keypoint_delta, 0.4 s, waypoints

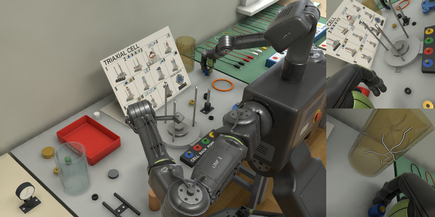R 228 945 1515, 1 100 0, -47 1 88, 17, tips 15 28 125, 24 61 126, 6 59 126, -10 40 66, -21 39 60. L -34 789 836, 1 100 -1, -3 -1 -100, 33, tips 15 -23 125, 23 -71 125, 6 -71 125, -10 -41 66, -22 -39 59. Base. Camera 965, 0 62 79, 100 -1 0

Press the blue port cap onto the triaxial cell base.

R500499500491500515508500485t501514496i499495498m499496497r500500497l501500497 L560557472471500503528500495t500500500i500500500m500500500r500500499l500500499 B500500500
